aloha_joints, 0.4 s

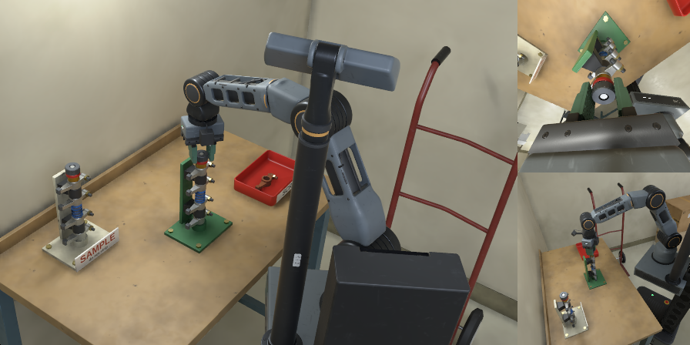R joints -50 25 83 0 72 -150, 379 380 249, 0 -1 -100, 35 -94 1, 33. Torso joints 538. Base. Camera -984 293 1202, 81 -4 -59, 2 -100 8
[-0.874, 0.441, 1.454, -0.005, 1.252, -2.623, 0.35, 0.538, 0.000, 0.000, 0.000]

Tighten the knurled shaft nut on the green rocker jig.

[-0.874, 0.442, 1.453, -0.004, 1.253, -2.510, 0.00, 0.538, 0.000, 0.000, 0.000]
